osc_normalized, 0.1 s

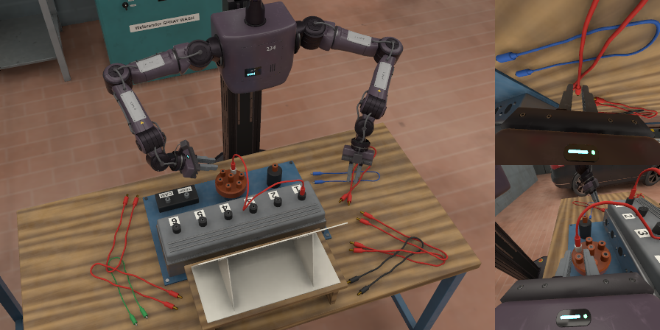R 409 -275 150, 0 90 -44, 100 0 0, 23. L 551 222 43, 41 -28 -87, 56 83 0, 17. Base. Camera 1624 -562 1590, -62 21 -76, 32 95 1

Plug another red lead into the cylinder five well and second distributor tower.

[0.001, 0.001, 0.002, 0.000, 0.000, 0.000, 0.59, -0.013, 0.011, -0.051, 0.000, -0.002, 0.012, 0.69, 0.000, 0.000, 0.000]
